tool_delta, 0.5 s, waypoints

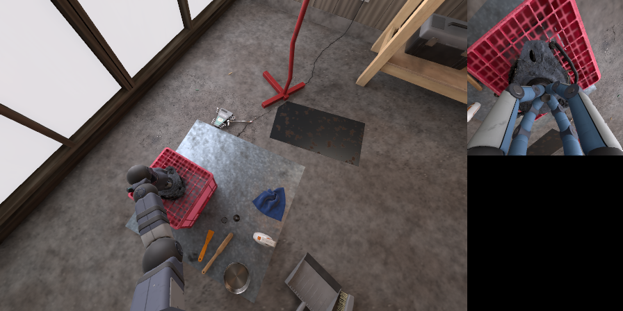R -325 808 183, -8 99 14, 34 -10 93, 10, tips 0 -13 146, 13 -1 146, -1 13 146, -12 0 146. Base. Camera 1213, 0 93 36, 100 0 0

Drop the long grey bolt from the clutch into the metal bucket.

R507505446500500500490t500511494i482502490m501482490r517500490 B500500500
